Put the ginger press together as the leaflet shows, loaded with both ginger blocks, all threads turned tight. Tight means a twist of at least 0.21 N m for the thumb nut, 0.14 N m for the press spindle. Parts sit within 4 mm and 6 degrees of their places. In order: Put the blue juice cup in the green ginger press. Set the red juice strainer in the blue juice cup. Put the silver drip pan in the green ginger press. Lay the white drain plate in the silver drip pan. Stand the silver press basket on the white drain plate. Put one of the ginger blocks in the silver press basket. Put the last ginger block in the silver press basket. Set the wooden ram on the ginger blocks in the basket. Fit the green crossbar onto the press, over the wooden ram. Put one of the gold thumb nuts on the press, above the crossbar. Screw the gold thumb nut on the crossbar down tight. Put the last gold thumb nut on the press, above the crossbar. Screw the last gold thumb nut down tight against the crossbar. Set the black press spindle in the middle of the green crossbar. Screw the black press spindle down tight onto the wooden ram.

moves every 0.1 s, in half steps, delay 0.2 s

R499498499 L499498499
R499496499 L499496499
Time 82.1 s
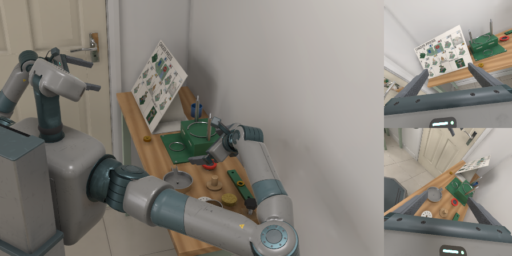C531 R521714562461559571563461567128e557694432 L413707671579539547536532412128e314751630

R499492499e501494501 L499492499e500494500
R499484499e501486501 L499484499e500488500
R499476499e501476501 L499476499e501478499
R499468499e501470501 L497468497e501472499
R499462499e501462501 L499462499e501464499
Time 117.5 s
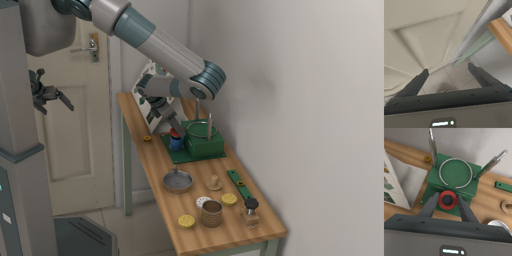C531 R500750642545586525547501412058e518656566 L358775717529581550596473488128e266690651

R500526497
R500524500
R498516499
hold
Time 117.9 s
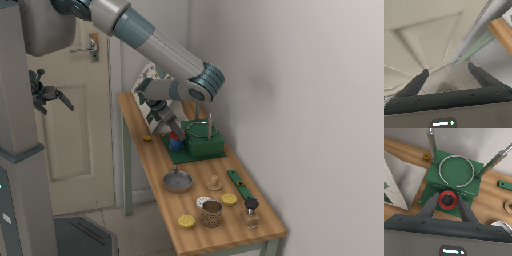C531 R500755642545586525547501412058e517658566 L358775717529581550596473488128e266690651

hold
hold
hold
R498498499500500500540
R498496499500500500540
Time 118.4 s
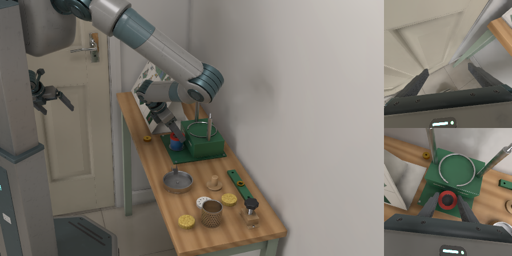C531 R500755642545586525547501412058e517658566 L358775717529581550596473488128e266690651

R500494500500500500540
R498490499500500500530
R494474495500502500500
R486456485500506500500
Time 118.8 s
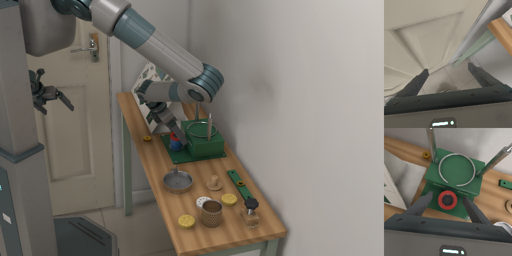C531 R500755642545586525547501412128e517658566 L358775717529581550596473488128e266690651

R484442458500518503500
R482442427499530504500
R486454401498540506500
R488472389498544506500e500472453
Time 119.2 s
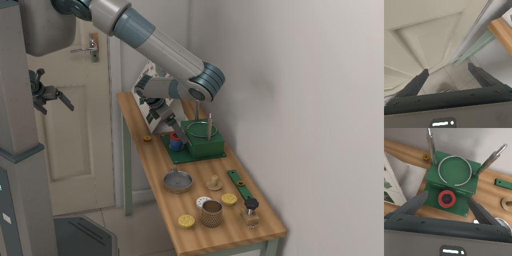C531 R498748638546586522542501409128e518655562 L358775717529581550596473488128e266690651

R495486389498546503500
R496496390499546502500
R495504392497546500500
R498508392497546500500
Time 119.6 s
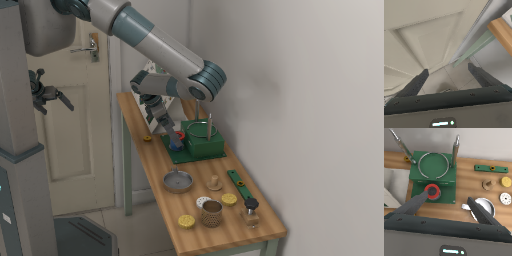C531 R497743619547588509517501401128e517651554 L358775717529581550596473488128e266690651

R498514392498546499500
R502520390498546496500
R504532391498544496500
R509542400498542493500
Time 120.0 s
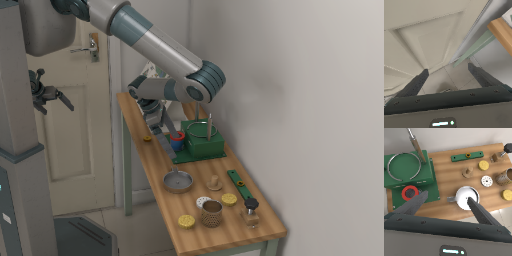C531 R497745600547588496489501401128e515648546 L358775717529581550596473488128e266690651

R513552425498532496500
R516556452498522496500
R512542477500512497500
R504524491
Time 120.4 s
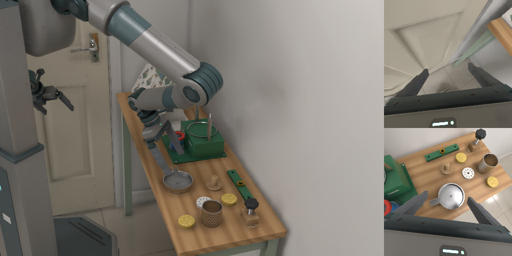C531 R499754583548586483465500406128e513648543 L358775717529581550596473488128e266690651

R500508497500502500500
hold
hold
hold
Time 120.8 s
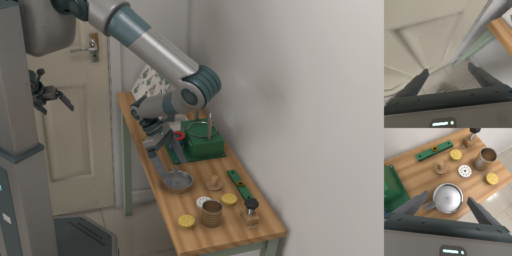C531 R500757582548586482463501407128e513650543 L358775717529581550596473488128e266690651

hold
hold
R499498502
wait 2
R505518496
R513538492500502500500
R517550490
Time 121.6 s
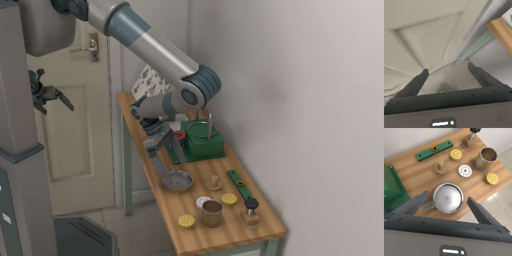C531 R500758582548586481463500407128e513650543 L358775717529581550596473488128e266690651

R513546492
R508530496
hold
hold
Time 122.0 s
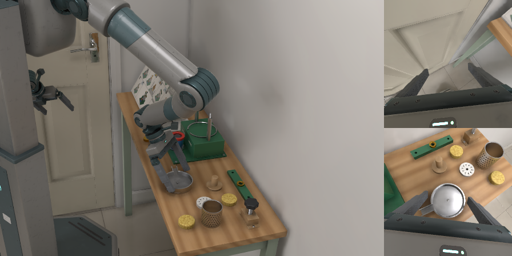C531 R503766581547586481462500407128e511653544 L358775717529581550596473488128e266690651

hold
R498498499500500500476
hold
hold
hold
